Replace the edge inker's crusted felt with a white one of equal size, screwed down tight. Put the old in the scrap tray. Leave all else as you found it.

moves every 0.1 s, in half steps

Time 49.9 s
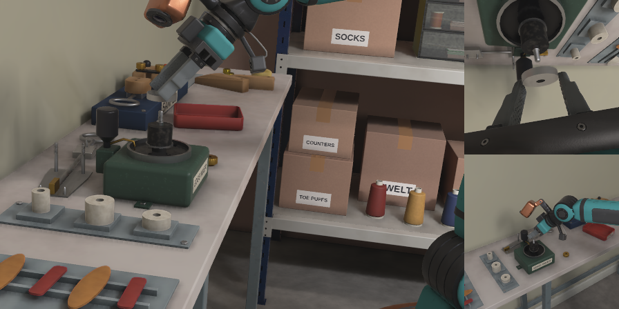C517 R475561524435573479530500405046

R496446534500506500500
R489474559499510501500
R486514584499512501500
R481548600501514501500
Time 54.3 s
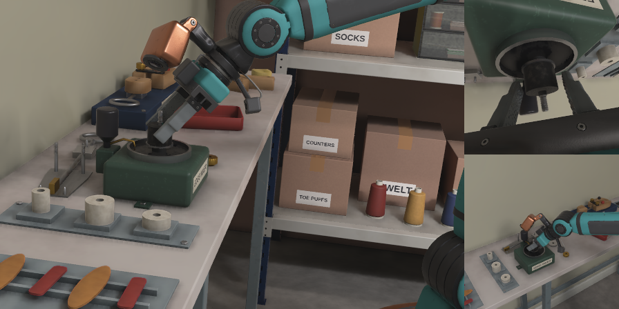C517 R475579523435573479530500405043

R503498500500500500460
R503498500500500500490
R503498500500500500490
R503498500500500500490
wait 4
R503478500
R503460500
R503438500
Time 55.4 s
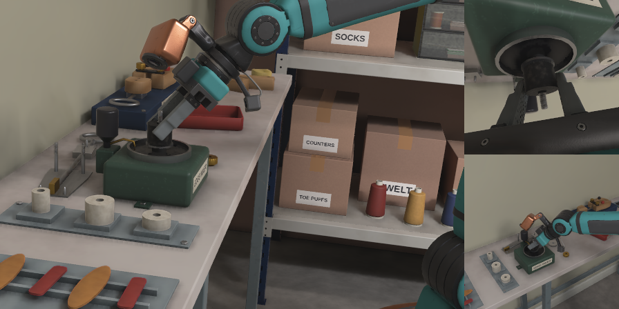C517 R475578523436574480530500405039

R503426500
R503420500
R504416502
R506416503
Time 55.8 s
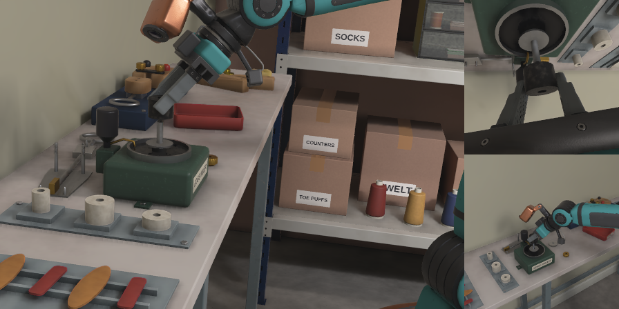C517 R475568523436574480530500405039

R505420509499502501500
R507442534500506500500
R506464562500512500500
R514482597500518500500
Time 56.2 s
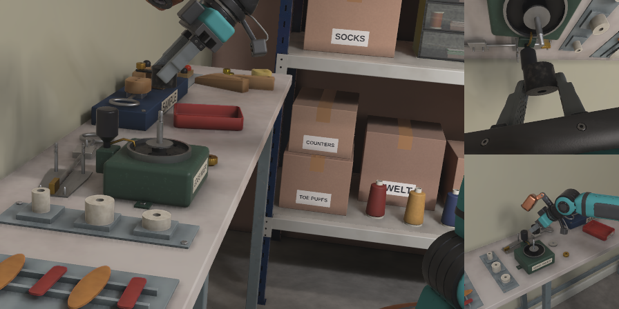C517 R475556527435573481527500404039

R517494621500522500500
R521506634500524500500
R522514638501526501500
R522518638501526501500
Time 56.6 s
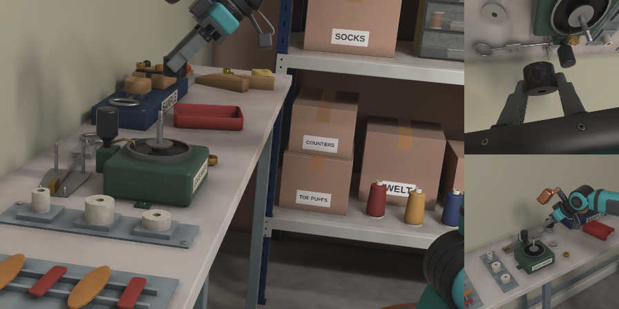C517 R478556549433573489515499401039

R522524638503526500500
R521526639501524499500
R521530637501524499500
R521532637501526499500
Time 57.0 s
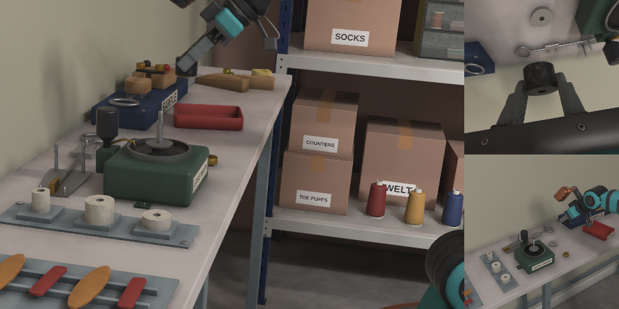C517 R482560572432573499501499400039

R521536637503526500500
R521536637503526500500
R522540635501526501500
R522542632500526500500
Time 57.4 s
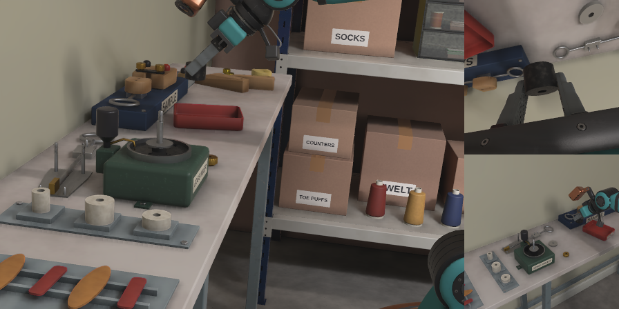C517 R486567595432573509486499401039

R522544632500526500500
R521548631501526499500
R520552629503524500500
R520558621503524500500
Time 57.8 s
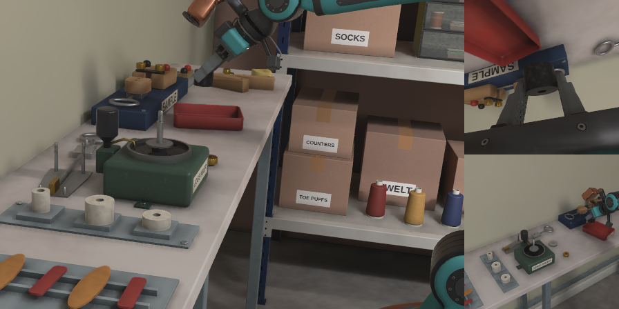C517 R489575617434573518472499404039

R519560608501522499500
R514556580501518499500
R511548553501514499500
R506532527
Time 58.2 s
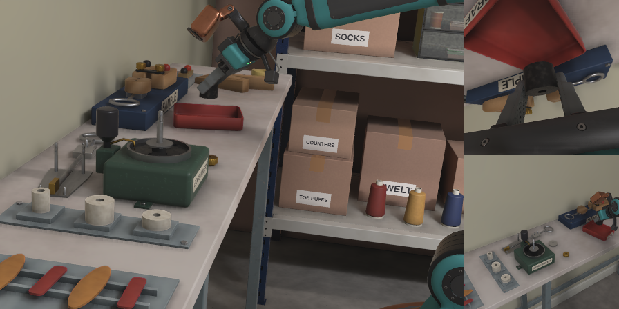C517 R492585632437573526462500408039

hold
hold
hold
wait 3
R500498497
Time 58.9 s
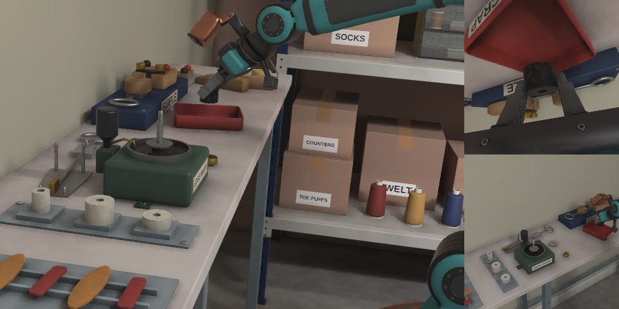C517 R492587633438573527460500408039

hold
R500498497
hold
hold
R502514496
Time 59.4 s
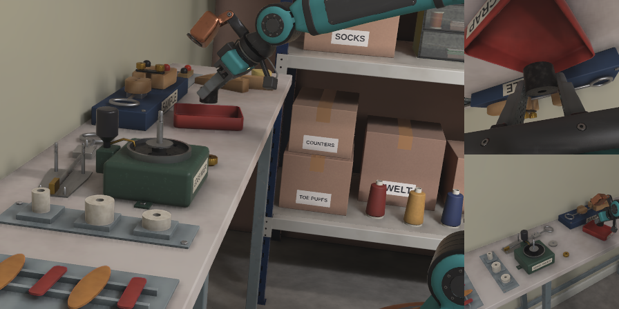C517 R492587633438573527460500408039

R503532494
R503546492
R502548493
R503542494
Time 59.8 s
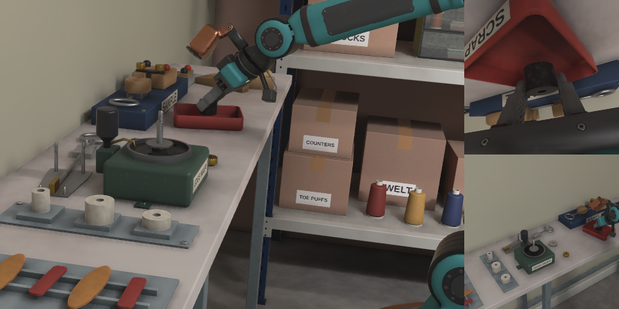C517 R492594632438573527460500408039

R503534497
R503520500
hold
hold
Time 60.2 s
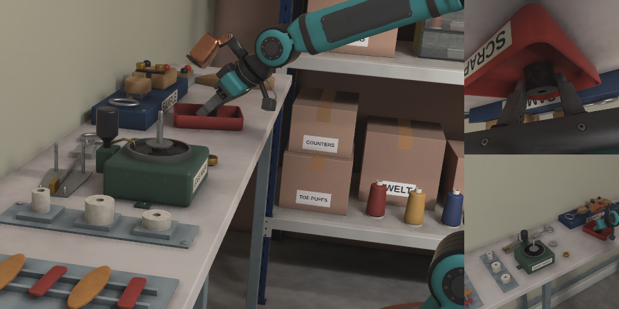C517 R492598632437573527460500408039

R501500499
hold
hold
R501500499500500500517
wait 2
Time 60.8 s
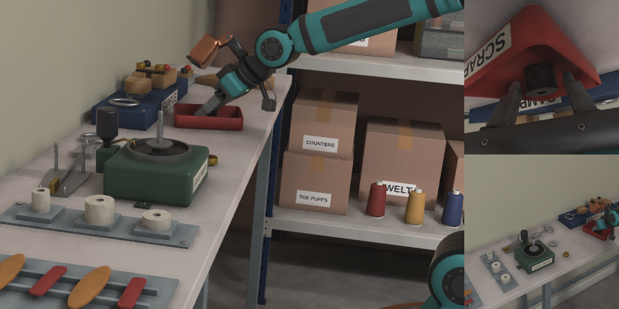C517 R492598632438573527460500408056

hold
R501486499
R500464500
R500442492
R499426479500496500500
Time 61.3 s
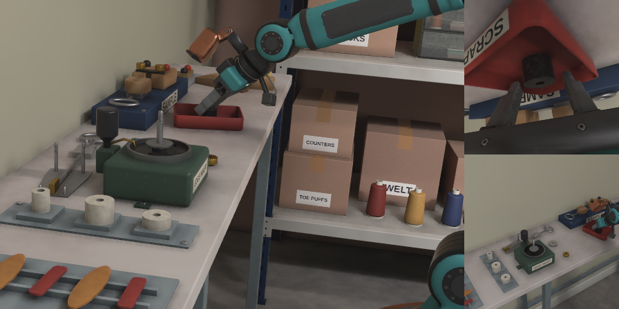C517 R492594631438573527460500408056

R496418455500490500500
R491418423500484500500
R485422396500480500500
R483430379499478501500
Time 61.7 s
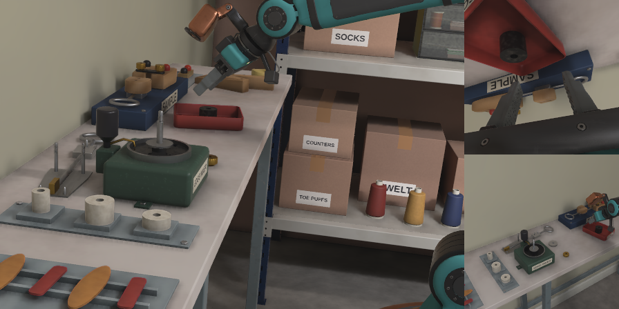C517 R491582623436573523466500406056

R482434372499476501500
R483442368499476501500
R482446366499476501500
R482452364499476501500
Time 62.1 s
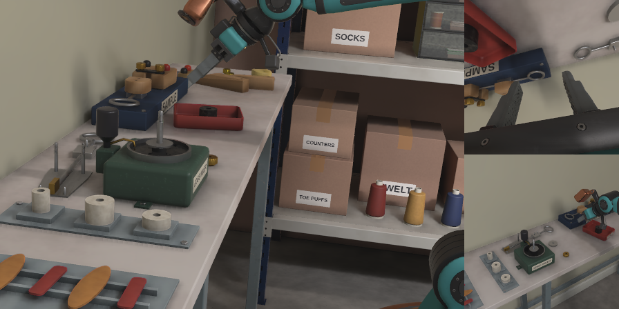C517 R487571599433573514480500402056

R481458362499476501500
R481462359500476500500
R480468358499478501500
R480472358499478501500
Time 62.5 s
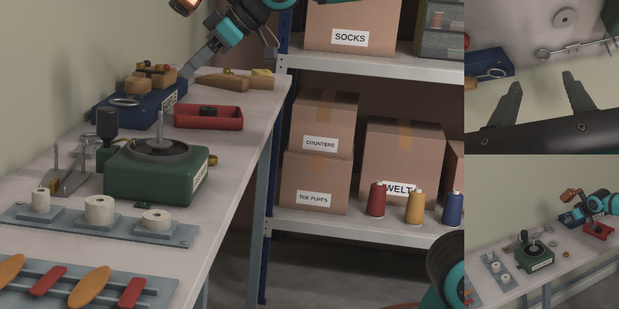C517 R483564576432573505493500400056

R481480356499476501500
R480486355499476501500
R480492355499476501500
R478498353499476501500
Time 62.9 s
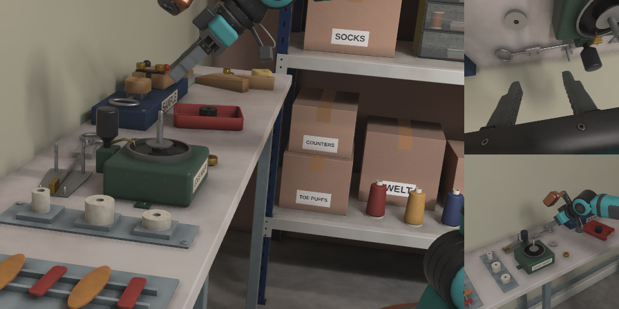C517 R478561552431573496506501400056

R478504356497476500500
R478510356497476500500
R477516358499476499500
R477522358500476500500
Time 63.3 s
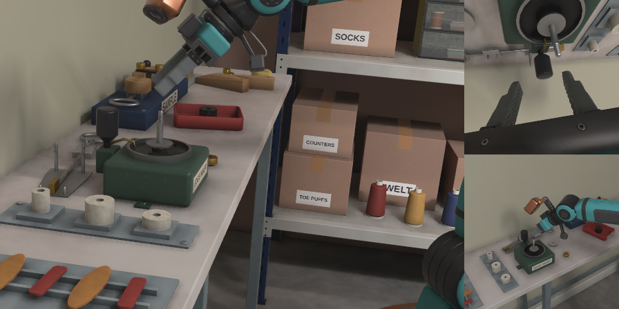C517 R474563528433573487519500402056

R475530359499476501500
R477536360499478501500
R475544365499478501500
R473552369499476501500
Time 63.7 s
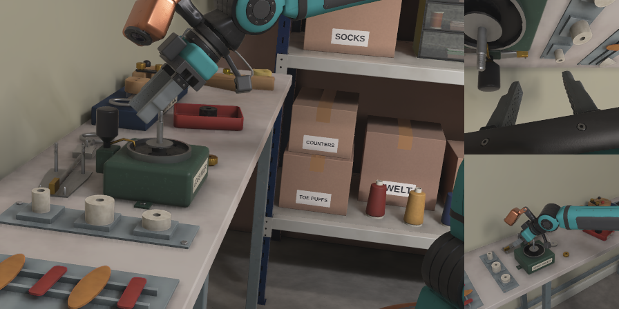C517 R469568504435573479532501405056

R473560377499476501500
R473568389497478500500
R475568411497482500500
R478560438497486500500
